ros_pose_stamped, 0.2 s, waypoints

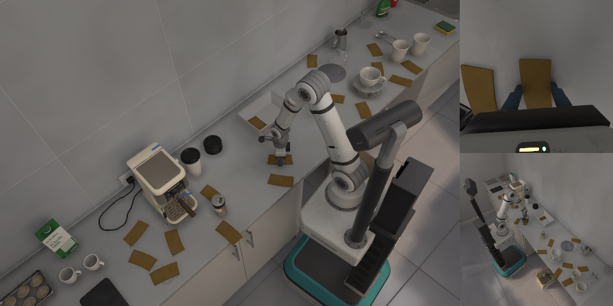R 417 -28 12, 0 0 -100, 59 -81 0, 58. Base. Camera -223 855 1534, 45 -40 -80, -76 -65 -11
pose: {position: {x: 0.4168, y: -0.0277, z: 0.0122}, orientation: {x: -0.951, y: -0.310, z: 0.002, w: 0.000}}
gripper: {position: 0.0583}
base: {forward: 0.0000, left: 0.0000, turn_left: 0.000}

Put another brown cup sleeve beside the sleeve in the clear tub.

pose: {position: {x: 0.4185, y: -0.0305, z: 0.0400}, orientation: {x: -0.951, y: -0.309, z: 0.001, w: 0.001}}
gripper: {position: 0.0489}
